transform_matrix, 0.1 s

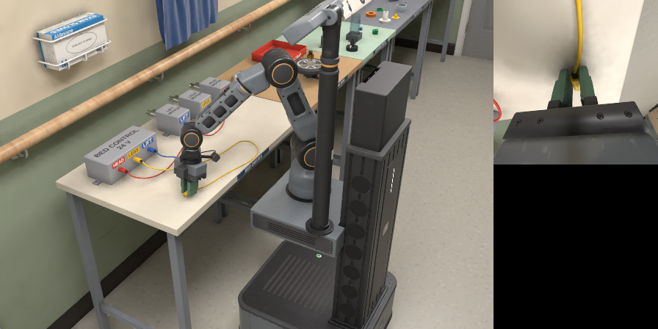R 347 295 17, 1 18 -98, -99 12 1, 15. Base. Camera -597 1437 1052, 45 -71 -54, -85 -52 -2
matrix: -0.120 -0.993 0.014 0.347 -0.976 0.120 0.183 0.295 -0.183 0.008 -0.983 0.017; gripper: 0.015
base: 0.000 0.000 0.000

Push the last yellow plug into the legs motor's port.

matrix: -0.119 -0.993 0.014 0.347 -0.976 0.120 0.184 0.293 -0.184 0.008 -0.983 0.026; gripper: 0.000
